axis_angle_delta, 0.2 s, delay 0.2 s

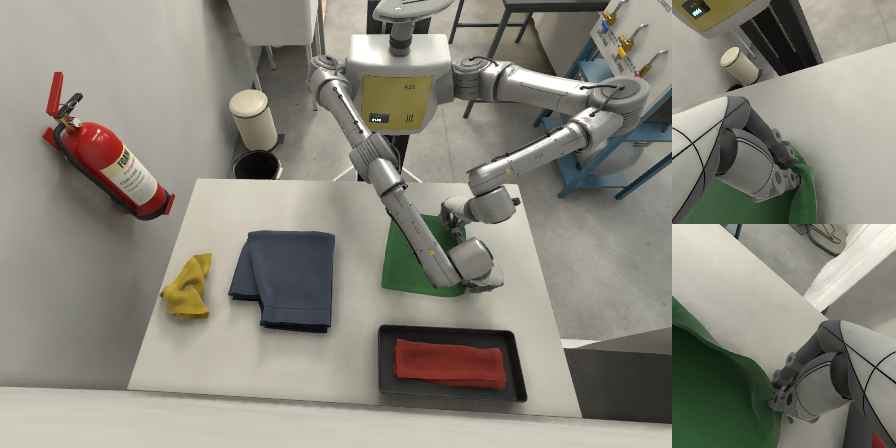R 678 220 42, 1 -17 -99, -9 98 -17, 0, tips 17 40 135, 26 54 136, 6 54 135, -11 51 132. L 492 199 41, 14 9 -99, 84 52 17, 0, tips 16 -38 135, 25 -54 136, 7 -54 137, -12 -51 131. Base. Camera 991 -107 919, -48 -7 -87, -6 100 -4

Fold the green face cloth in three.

right position: 0.0 0.5 -0.6; rotation: -0.71 -0.70 0.08 0.7; thumb: 0.4 3.2 -1.5; index: -0.6 -1.8 -0.9; middle: 0.0 -0.7 -0.4
left position: 0.0 0.4 -0.6; rotation: -0.34 0.55 0.76 0.8; thumb: 0.3 -3.2 -1.4; index: -0.5 1.7 -0.8; middle: -0.1 1.3 -0.7
base: 0.0 0.0 0.0
